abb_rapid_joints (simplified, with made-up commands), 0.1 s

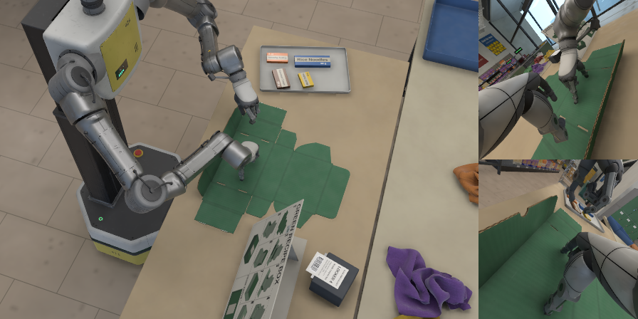R joints 49 36 -72 99 69 -46 -24, 555 -15 13, 5 0 -100, 1 100 0, 77, tips 8 -13 132, 17 114 134, 6 47 80, -10 44 71. L joints 14 42 -45 130 19 -58 27, 508 119 103, 17 -13 -98, -76 62 -21, 25, tips 15 -24 122, 16 -83 124, 7 -47 80, -11 -43 72. Torso joints 802. Base. Camera 906 -1062 1713, -19 52 -83, 94 35 1
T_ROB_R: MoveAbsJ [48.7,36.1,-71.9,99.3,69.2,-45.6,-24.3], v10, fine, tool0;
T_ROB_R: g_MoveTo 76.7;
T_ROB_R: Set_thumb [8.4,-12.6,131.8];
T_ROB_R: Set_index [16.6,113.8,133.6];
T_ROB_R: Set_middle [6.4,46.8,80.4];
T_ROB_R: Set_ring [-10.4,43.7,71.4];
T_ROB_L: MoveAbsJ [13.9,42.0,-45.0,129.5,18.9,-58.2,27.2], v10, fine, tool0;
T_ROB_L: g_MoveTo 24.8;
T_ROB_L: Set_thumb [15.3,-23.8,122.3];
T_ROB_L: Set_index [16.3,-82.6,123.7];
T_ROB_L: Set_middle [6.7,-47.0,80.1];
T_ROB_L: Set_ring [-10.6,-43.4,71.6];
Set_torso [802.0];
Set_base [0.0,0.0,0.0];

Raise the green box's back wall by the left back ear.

T_ROB_R: MoveAbsJ [48.3,35.1,-72.9,97.1,70.1,-45.4,-26.1], v100, fine, tool0;
T_ROB_R: g_MoveTo 61.7;
T_ROB_R: Set_thumb [9.5,-5.6,133.0];
T_ROB_R: Set_index [20.3,110.3,134.5];
T_ROB_R: Set_ring [-10.4,43.7,71.3];
T_ROB_L: MoveAbsJ [16.7,51.6,-44.3,128.4,33.6,-48.4,18.8], v400, fine, tool0;
T_ROB_L: g_MoveTo 29.2;
T_ROB_L: Set_thumb [14.6,-19.1,122.1];
T_ROB_L: Set_index [16.1,-82.7,123.8];
T_ROB_L: Set_middle [6.3,-47.0,80.2];
T_ROB_L: Set_ring [-11.4,-43.4,71.4];
Set_torso [800.6];
Set_base [-0.2,0.0,0.0];
